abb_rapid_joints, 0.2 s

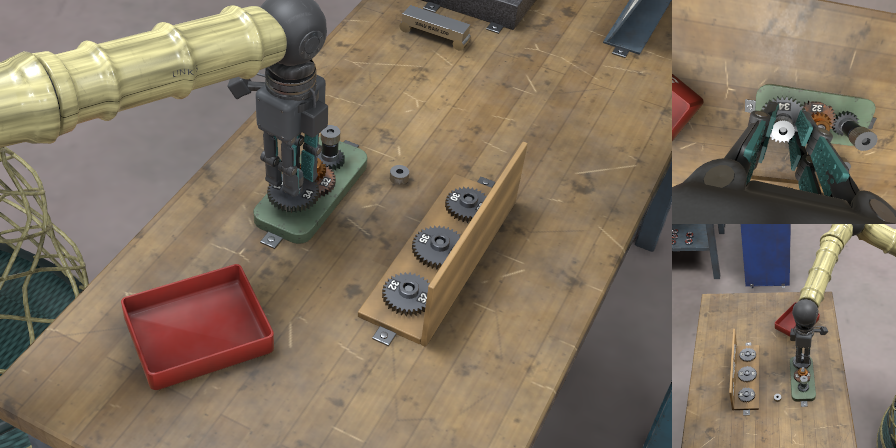R joints 115 18 72 93 -67 -80 -103, 736 81 84, 0 0 -100, 14 99 0, 26. Torso joints 517. Base. Camera 1271 -795 1042, -33 61 -72, 87 49 2
MoveAbsJ [114.6,18.1,72.2,92.7,-66.6,-80.1,-103.0], vmax, fine, tool0;
g_MoveTo 26.1;
Set_torso [516.6];
Set_base [0.0,0.0,0.0];

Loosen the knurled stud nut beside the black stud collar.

MoveAbsJ [112.7,18.5,74.5,92.5,-68.6,-81.9,-124.4], vmax, fine, tool0;
g_MoveTo 0.0;
Set_torso [517.7];
